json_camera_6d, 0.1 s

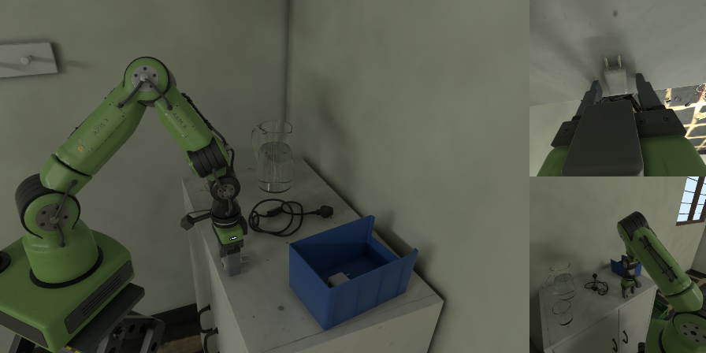R -86 206 951, 1 86 51, 38 46 -80, 62. Camera 674, 0 -86 -50
{"arm": {"position": [-0.086, 0.206, 0.951], "rotation": [0.926, -0.201, 0.320, 0.378, 0.465, -0.801], "gripper": 0.062}}

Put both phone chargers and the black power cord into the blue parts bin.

{"arm": {"position": [-0.087, 0.206, 0.951], "rotation": [0.926, -0.201, 0.320, 0.377, 0.464, -0.801], "gripper": 0.055}}
